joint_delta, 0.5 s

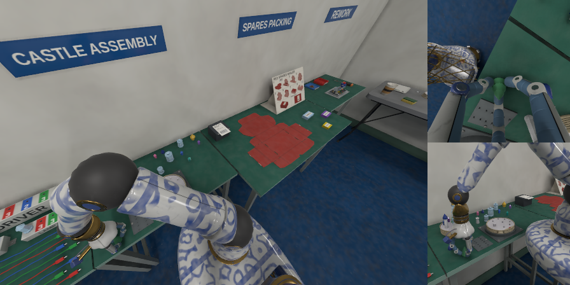R joints -51 39 5 105 -4 36 59, 325 378 23, 0 1 -100, 100 -1 0, 23, tips 0 -19 147, 18 10 147, -16 9 147. Torso joints 515. Base. Camera 6 106 739, 56 -39 -73, -57 -82 0

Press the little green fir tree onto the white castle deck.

R510469503511503519491482t500508497i491495496m511494495 B500500500
